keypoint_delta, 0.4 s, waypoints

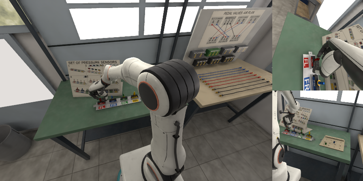R -274 573 487, 0 100 1, -96 0 28, 6, tips 25 47 155, 25 87 156, 9 62 105, -14 57 94, -30 56 85. Base. Camera 1492, 0 70 72, 100 0 0

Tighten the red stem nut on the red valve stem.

R497501501496500510505500482t500500500i500500500m500500500r500500500l500500499 B500500500
